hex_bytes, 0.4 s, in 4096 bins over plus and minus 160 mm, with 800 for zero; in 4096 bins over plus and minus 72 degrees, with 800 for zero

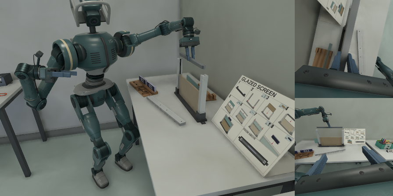R -372 272 873, 98 14 11, 14 -25 -96, 110. L 246 291 1145, 7 94 -35, -98 0 -19, 20. Base. Camera 608, -2 43 90, 100 5 0

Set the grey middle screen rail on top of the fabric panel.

8008008008008008000007D58038788077F3803FF9800800800
